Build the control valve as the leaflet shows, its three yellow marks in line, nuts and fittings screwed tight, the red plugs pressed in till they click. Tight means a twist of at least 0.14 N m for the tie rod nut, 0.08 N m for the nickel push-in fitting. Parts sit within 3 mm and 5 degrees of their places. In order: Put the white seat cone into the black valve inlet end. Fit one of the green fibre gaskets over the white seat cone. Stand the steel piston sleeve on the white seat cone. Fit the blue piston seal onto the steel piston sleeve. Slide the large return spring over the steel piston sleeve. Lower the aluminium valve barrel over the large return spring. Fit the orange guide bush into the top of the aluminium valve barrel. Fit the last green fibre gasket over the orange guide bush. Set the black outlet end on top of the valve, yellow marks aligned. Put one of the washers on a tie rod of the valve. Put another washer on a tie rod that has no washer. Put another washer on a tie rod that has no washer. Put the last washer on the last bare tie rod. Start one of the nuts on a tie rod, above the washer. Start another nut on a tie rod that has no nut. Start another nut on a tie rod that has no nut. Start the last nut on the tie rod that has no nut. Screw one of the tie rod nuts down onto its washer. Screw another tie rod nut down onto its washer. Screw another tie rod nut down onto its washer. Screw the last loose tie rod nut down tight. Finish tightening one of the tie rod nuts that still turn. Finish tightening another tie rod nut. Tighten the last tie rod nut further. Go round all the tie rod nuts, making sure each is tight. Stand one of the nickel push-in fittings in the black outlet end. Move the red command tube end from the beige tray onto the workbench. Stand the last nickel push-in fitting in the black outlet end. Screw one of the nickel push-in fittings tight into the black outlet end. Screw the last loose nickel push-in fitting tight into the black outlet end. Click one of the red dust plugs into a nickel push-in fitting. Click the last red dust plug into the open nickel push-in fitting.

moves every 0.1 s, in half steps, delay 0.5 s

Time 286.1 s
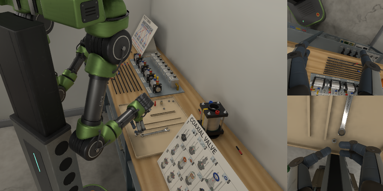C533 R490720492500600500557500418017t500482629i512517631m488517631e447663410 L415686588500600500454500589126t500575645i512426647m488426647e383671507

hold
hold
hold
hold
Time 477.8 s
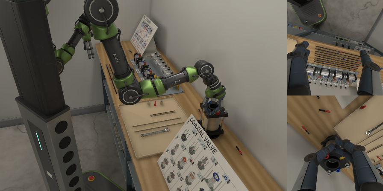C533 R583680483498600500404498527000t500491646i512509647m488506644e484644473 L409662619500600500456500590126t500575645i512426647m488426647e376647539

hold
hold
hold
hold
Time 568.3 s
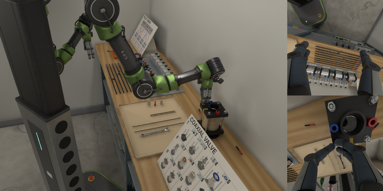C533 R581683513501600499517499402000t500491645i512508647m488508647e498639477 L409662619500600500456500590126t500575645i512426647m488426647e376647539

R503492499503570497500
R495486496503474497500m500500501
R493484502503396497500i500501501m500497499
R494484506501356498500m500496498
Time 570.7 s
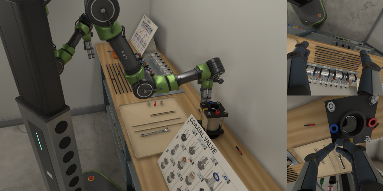C533 R581683513501600499517499402001t500491646i512510648m488508647e498639477 L409662619500600500456500590126t500575645i512426647m488426647e376647539

R499490497503570497500i500502502
R494486498503474497500t500500501i500505503m500500501
R495482502503396497500i500506502m500497499
R497486508503356499500i500503501
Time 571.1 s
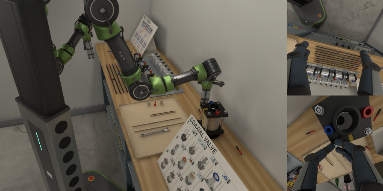C533 R581684513500600499482499402000t500490646i512507646m488507646e495641477 L409662619500600500456500590126t500575645i512426647m488426647e376647539

R496498507503340499500i500499499
R493510502503350499500
R495516496502432501500
R498516495502528501500i500498499
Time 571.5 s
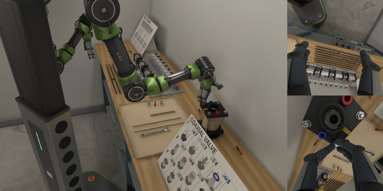C533 R581683512499600499442499418002t500491645i512509648m488511648e489643477 L409662619500600500456500590126t500575645i512426647m488426647e376647539

R503512499502606501500m500502501
R504508506502646501500m500504503
R505506504502662501500m500508505
R503502499503652499500
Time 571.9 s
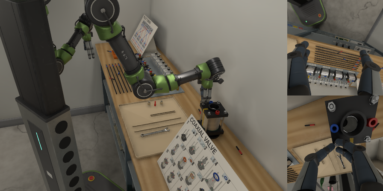C533 R581683513501600499517499402000t500491646i512509647m488507646e499639477 L409662619500600500456500590126t500575645i512426647m488426647e376647539

R500496500503570497500m500509505
R497490503503474497500m500509505
R493492502501396498500m500507503
R492490497501364498500m500497498
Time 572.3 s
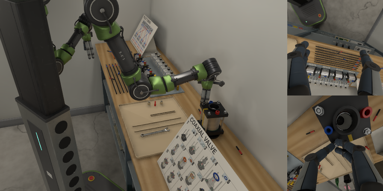C533 R581683512499600499471499404000t500491646i512508647m488506645e495641477 L409662619500600500456500590126t500575645i512426647m488426647e376647539

R493494496503390499500m500494497
R497496497504432499500m500494497
hold
hold
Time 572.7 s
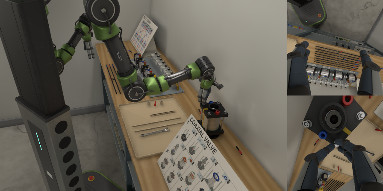C533 R581683513499600499442499418003t500491646i512508647m488514650e489643477 L409662619500600500456500590126t500575645i512426647m488426647e376647539

hold
hold
R496504501498452499500
R494510500498418499500
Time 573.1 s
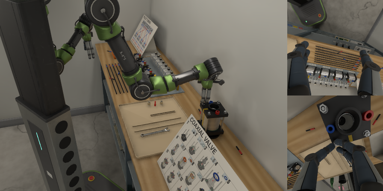C533 R581682512500600500493500400001t500491646i512508647m488509647e496640477 L409662619500600500456500590126t500575645i512426647m488426647e376647539

R496514501501458498500
R498514499500536500500
R503508503500610500500
R504502506500648500500t500500499
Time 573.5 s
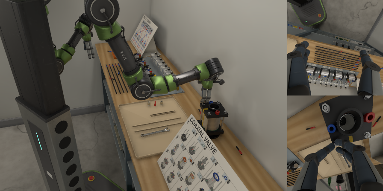C533 R581683513500600500497500400000t500491646i512508647m488509647e497640477 L409662619500600500456500590126t500575645i512426647m488426647e376647539

R505498504501662498500i500501501m500499500
R504494499503652497500t500501498i500502501m500498499
R501490498503570497500t500502498i500503501m500496498
R496484499503474497500m500495498
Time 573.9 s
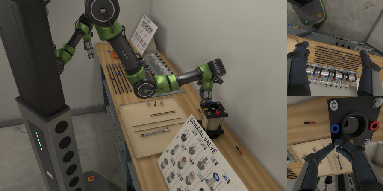C533 R581684512500600499510499401000t500491646i512507646m488508647e499639477 L409662619500600500456500590126t500575645i512426647m488426647e376647539

R495482502503396499500t500501500i500503501m500494497
R497484508503356499500t500499502i500499500m500501501
R496498505503340499500
R494510500504350499500t500499501
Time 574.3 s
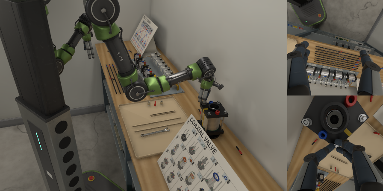C533 R581684512498600498436498423001t500491645i512508647m488509647e490642477 L409662619500600500456500590126t500575645i512426647m488426647e376647539

R493516496504430499500
R497516497504526501500
R500512500502606501500m500504502
R504508506499648502500m500506503
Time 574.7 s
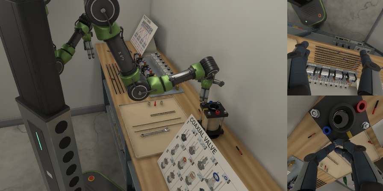C533 R581682513500600498477498403000t500491645i512510647m488506646e493642477 L409662619500600500456500590126t500575645i512426647m488426647e376647539

R504506506500662500500m500510505
R504502501503652499500m500511505
R499498497503570497500m500510505
R492494497503474497500
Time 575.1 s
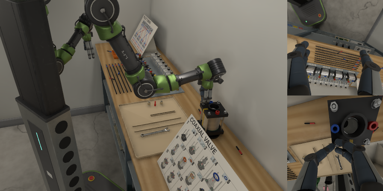C533 R581684512501600499510499400000t500491645i512508647m488505645e499639477 L409662619500600500456500590126t500575645i512426647m488426647e376647539

R493490502503396499500m500505503
R496486507503356499500m500496498
R494496504503340499500m500493497
R492508499504350499500
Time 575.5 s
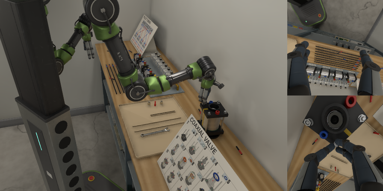C533 R582683513498600498443497418000t500491645i512508647m488508646e491642477 L409662619500600500456500590126t500575645i512426647m488426647e376647539

R495516496504432499500
R499516496502528501500m500498499
R503508499500606500500i500499499
R505502504500646500500m500498500
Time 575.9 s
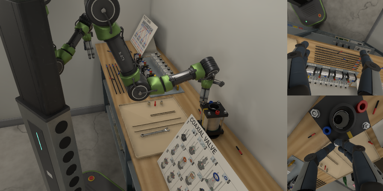C533 R581683513499600498467498406004t500491645i512508647m488515650e493642477 L409662619500600500456500590126t500575645i512426647m488426647e376647539

R505498504501662498500t500501500i500501500
R506494502503652497500t500502500i500502501
R501488498503572497500t500503499i500503501m500496498
R496484499503476497500t500503499m500495497
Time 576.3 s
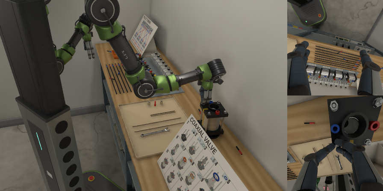C533 R581684512500600499510499400000t500491646i512507646m488508647e499639477 L409662619500600500456500590126t500575645i512426647m488426647e376647539

R495482502501396496500t500503499i500502502m500494497
R498486506501356498500t500499500i500499500m500501501
R496498505503340499500
R494510500504350499500
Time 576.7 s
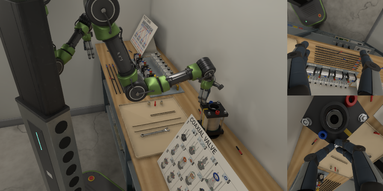C533 R581684512498600498436498423001t500490646i512508646m488509647e490642477 L409662619500600500456500590126t500575645i512426647m488426647e376647539

R495516496504430501500
R498516495504526501500m500502500
R503514499502606501500m500505502
R504508506500648500500m500508504
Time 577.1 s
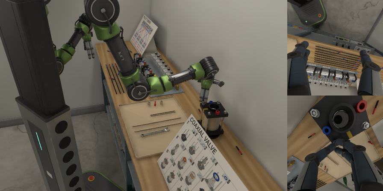C533 R581683513500600498467498406000t500493645i512510648m488505645e492642477 L409662619500600500456500590126t500575645i512426647m488426647e376647539

R505504504500662500500m500510505
R506502502501652498500m500511506
R501498498503570497500m500510505
R497490497503476497500m500504502
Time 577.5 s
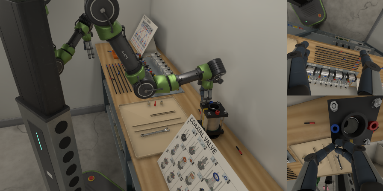C533 R581684512500600499510499400000t500491645i512509647m488505644e500639477 L409662619500600500456500590126t500575645i512426647m488426647e376647539

R493484502503396497500i500499500m500496499
R496484507503356499500i500498499m500494497
R494496504503340499500i500499500m500494498
R494510500504350499500
